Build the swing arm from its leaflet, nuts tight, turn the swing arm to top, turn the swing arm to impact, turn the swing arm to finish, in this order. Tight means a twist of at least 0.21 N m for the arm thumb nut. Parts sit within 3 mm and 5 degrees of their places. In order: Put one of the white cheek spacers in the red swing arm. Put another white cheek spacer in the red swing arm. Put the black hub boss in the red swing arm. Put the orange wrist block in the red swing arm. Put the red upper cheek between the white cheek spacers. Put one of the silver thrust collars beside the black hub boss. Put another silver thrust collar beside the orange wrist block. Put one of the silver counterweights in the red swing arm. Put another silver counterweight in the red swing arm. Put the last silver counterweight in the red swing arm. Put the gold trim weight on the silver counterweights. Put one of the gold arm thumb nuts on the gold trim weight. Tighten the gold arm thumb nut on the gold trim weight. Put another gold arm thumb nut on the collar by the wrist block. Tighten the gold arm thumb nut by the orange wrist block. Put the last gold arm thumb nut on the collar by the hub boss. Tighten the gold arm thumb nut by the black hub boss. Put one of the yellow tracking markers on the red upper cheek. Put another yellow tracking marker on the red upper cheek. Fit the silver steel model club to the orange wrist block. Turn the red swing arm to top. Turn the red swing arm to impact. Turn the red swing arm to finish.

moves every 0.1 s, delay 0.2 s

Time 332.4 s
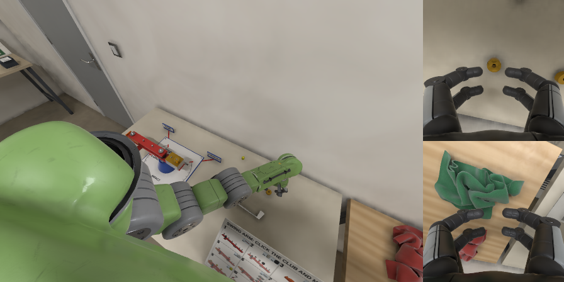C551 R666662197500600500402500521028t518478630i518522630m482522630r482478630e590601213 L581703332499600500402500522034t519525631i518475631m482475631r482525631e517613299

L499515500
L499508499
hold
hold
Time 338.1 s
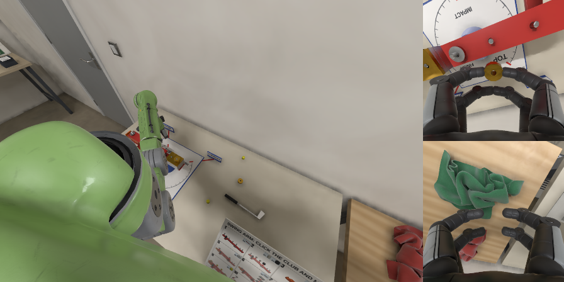C551 R666661197500600500402500521028t518478630i518522630m482522630r482478630e591601212 L428665391501600499440502580022t519519631i518481631m482494630r482506630e451609318

L443489520501507501500
L450491518502506501500
L464498513502505501500
L478504507
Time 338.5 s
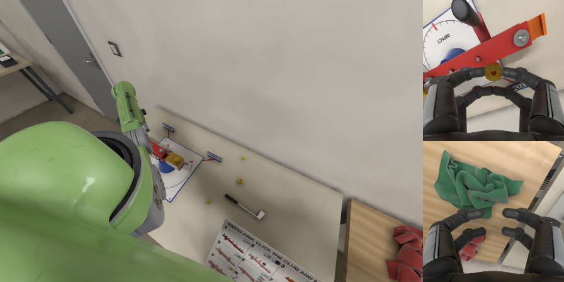C551 R666661196500600500402500521028t518478630i518522630m482522630r482478630e591601212 L402661400502600498450502587022t519519631i518481631m482494630r482506630e434596333

L491504502
hold
hold
L500499499
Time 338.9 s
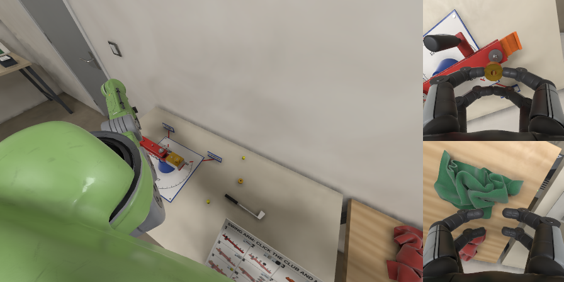C551 R666661196500600500402500521028t518478630i518522630m482522630r482478630e591601212 L394662403502600500453501588022t519519631i518481631m482494630r482506630e430592336

L499499499500500501500
hold
hold
hold
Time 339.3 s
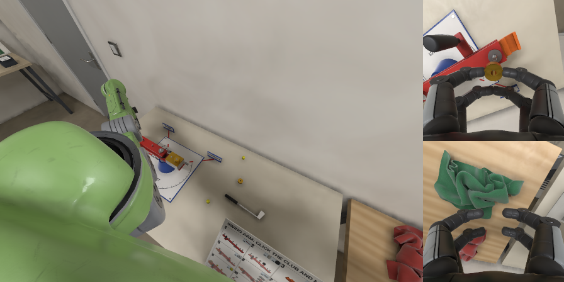C551 R666661196500600500402500521028t518478630i518522630m482522630r482478630e591601212 L394662403501600500453500588022t519519631i518481631m482494630r482506630e430593336

hold
L501499498
hold
L501499498
Lt499489493i501516493r500486491
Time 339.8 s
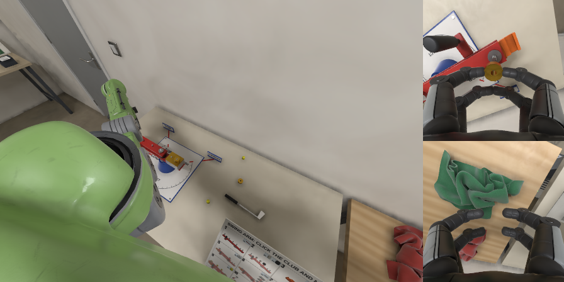C551 R666661196500600500402500521028t518478630i518522630m482522630r482478630e591601212 L394662403500600500453500588022t519519631i518481631m482494630r482506630e430593336

hold
hold
hold
hold
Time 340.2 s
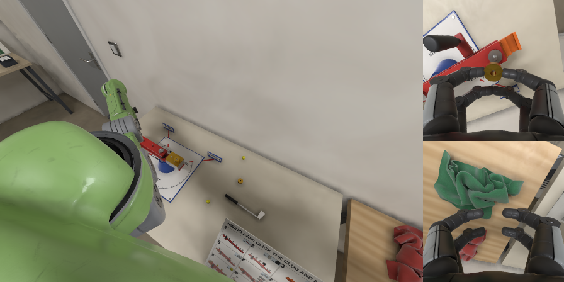C551 R666661196500600500402500521028t518478630i518522630m482522630r482478630e591601212 L394662403500600500453500588022t518518630i518480631m482494630r482506630e431593336

hold
L499499498
L497499498499500500500
L495499497499500501500
L494498497499500502500
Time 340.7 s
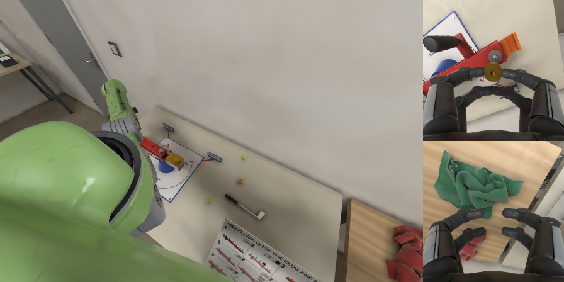C551 R666661196500600500402500521028t518478630i518522630m482522630r482478630e591601212 L394662403500600500453500588022t517518630i518480631m482494630r482506630e430593336

L495499497499500502500
L495499498498500501500t501490495
L496502497
L497503498
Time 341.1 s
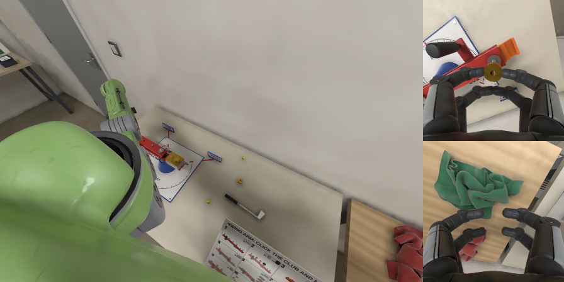C551 R666661196500600500402500521028t518478630i518522630m482522630r482478630e591601212 L391662402498600497453502588022t518518630i518480631m482494630r482506630e429591337

L499505498
L500504499
L500505499
L500505499
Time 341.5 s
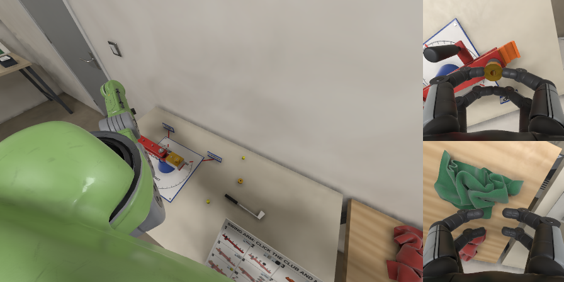C551 R666661196500600500402500521028t518478630i518522630m482522630r482478630e591601212 L390664402498600496453502588022t518518630i518480631m482494630r482506630e429591337

L500504499
L500505498
L500505499i500517491
L500505499
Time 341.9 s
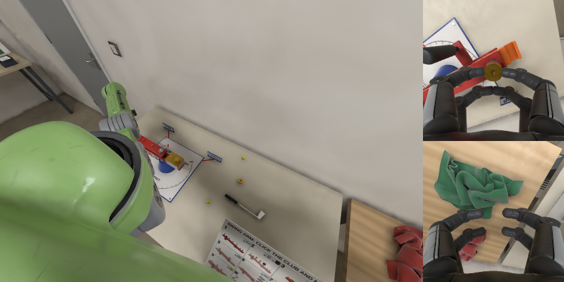C551 R666661196500600500402500521028t518478630i518522630m482522630r482478630e591601212 L390666402498600496453502588022t518518630i518480631m482494630r482506630e429591338

L500503499
hold
hold
hold
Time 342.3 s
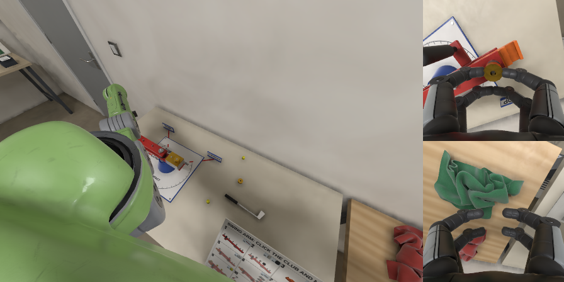C551 R666661196500600500402500521028t518478630i518522630m482522630r482478630e591601212 L390668402498600497453502588022t518518630i518480631m482494630r482506630e428592338

Lt500495498i500509497m500507496r500493496
Lt500501500i500501500m500501500r500499500
Li500499500m500499500r500501500
Lt500501500i500499500m500498500r500502500
Lt500502500i500499500m500498500r500502500
Lt500503500i500498500m500497500r500503500
Lt500508501i500492499m500488500r500512500
Lt500506500i500490499m500484500r500516500
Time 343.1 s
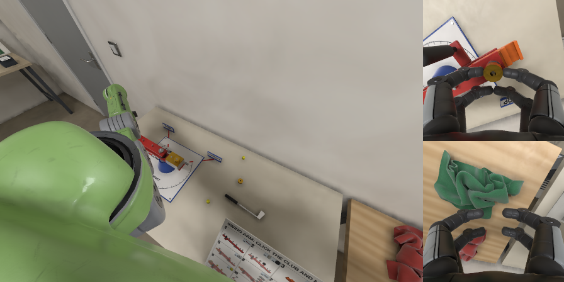C551 R666661196500600500402500521028t518478630i518522630m482522630r482478630e591601212 L390668402498600496453502588028t518522630i518477632m482492631r482509630e429592338

Lt500502500i500494499
Lt500498500i500500499
Li500504500
Li500505500
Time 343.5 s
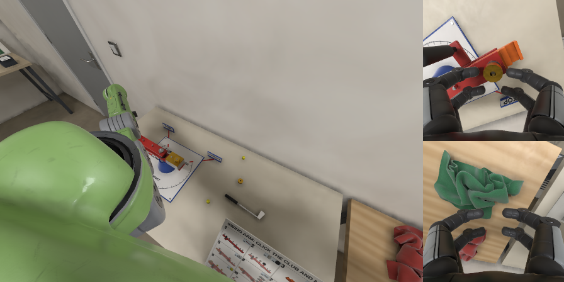C551 R666661196500600500402500521028t518478630i518522630m482522630r482478630e591601212 L390668402498600497453502588040t518526631i518470630m482477631r482523631e428592338

Li500504500
hold
L499499498
L498499497501500500500
L496499496
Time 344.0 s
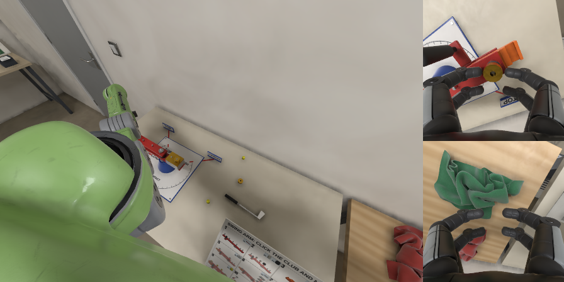C551 R666661196500600500402500521028t518478630i518522630m482522630r482478630e591601212 L390668402498600497453502588034t518525631i518475630m482476631r482524631e428592338

L494500495502500499500
L492499495
L492499494502500498500
L494498496
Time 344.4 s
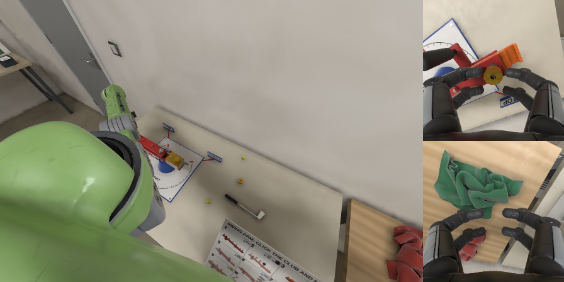C551 R666661196500600500402500521028t518478630i518522630m482522630r482478630e591601212 L388669401499600498453501588034t518525631i518475630m482476631r482524631e427593336

hold
hold
hold
Lt500495500i500505500m500505500r500495500
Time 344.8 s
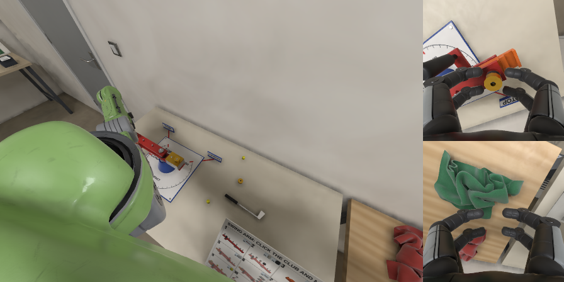C551 R666661197500600500402500521028t518478630i518522630m482522630r482478630e591601212 L387668400500600500453500588034t518525631i518475630m482476631r482524631e426593335

Lt500490500i500510500
Lt500496500i500505500m500505500r500495500
Lt500498500i500505500m500505500r500495500
Lt500499500i500503500m500505500r500495500
hold
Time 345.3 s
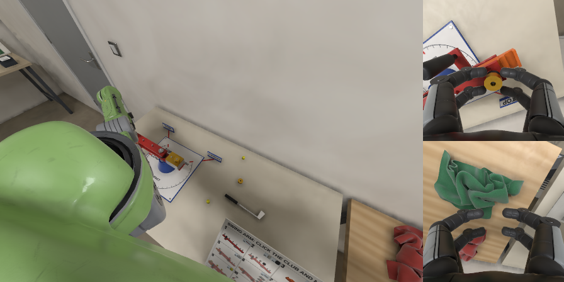C551 R666661196500600500402500521028t518478630i518522630m482522630r482478630e591601212 L387668400500600500453500588020t518518631i518482630m482481631r482520631e426593335

Lt500500499i500501500m500501500r500499500
Lt500499498i500504498m500504498r500496498
Lt500499500i500501500m500501500r500499500
Lt500498499i500504498m500504498r500496498
L500499499501496500500t500494498i500508496m500508496r500492496
L500499499501489500500t500499501i500499501m500499501r500501501
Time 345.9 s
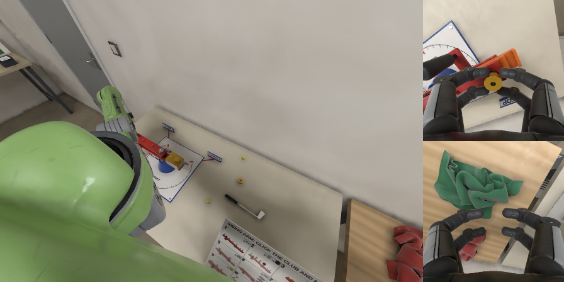C551 R666661196500600500402500521028t518478630i518522630m482522630r482478630e591601212 L387668400500600500453500588014t518516630i518486630m482486630r482514630e426593335

L500499499500475500500i500497502m500496502
L500499499500460500500i500495503m500494503r500506503
L500500499500450500500i500497501r500503501
L500500498500447500500i500499500m500499500
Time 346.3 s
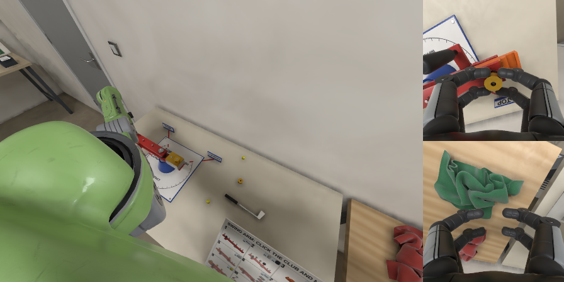C551 R666661197500600500402500521028t518478630i518522630m482522630r482478630e591601212 L387668400500600500439500579011t518514630i518487630m482487630r482513630e426593335

Re500499500 L500498499500446500500i500501500e500497501
L500499498500446500500e500501501
L500499499500446500500i500501500
L500499499500445500500
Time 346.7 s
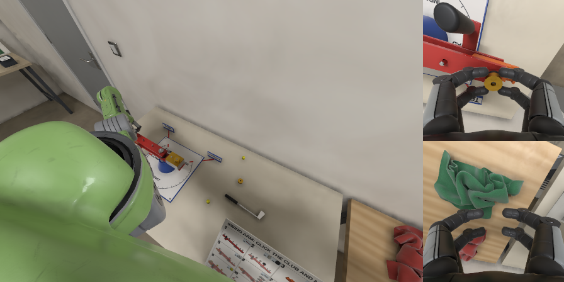C551 R666661196500600500402500521028t518478630i518522630m482522630r482478630e591601212 L387668400500600500400500508014t518515631i518485631m482485630r482515631e426591335

L500499499500445500500
L500499498500446500500
L500498499500446500500
L500499499500446500500
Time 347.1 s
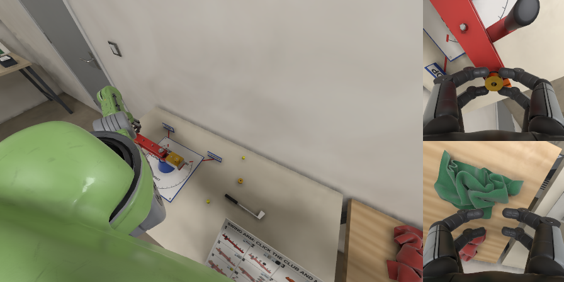C551 R666661196500600500402500521028t518478630i518522630m482522630r482478630e591601212 L387668400500600500418500443014t518515631i518485631m482485630r482515631e426589336

L500499499500446500500
L500499498500446500500
L500499499501446500500
L500499499501446500500
